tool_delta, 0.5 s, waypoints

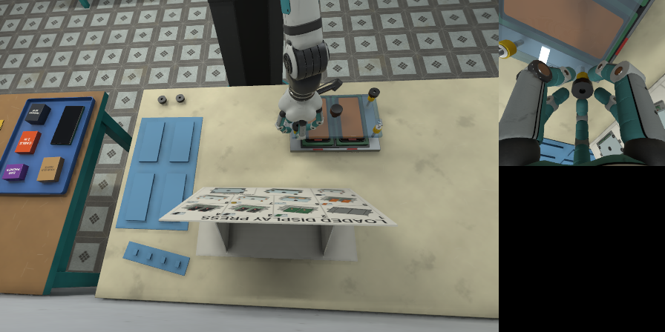R 72 655 400, 0 100 1, -51 1 -86, 37, tips 0 -27 147, 26 -9 146, 15 21 146, -15 22 146, -26 -8 147. Base. Camera 739, -9 92 39, 100 10 0

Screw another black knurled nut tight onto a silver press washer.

R500500500499500382501t500500500i500500500m501501500r500500500l500500500 B500500500
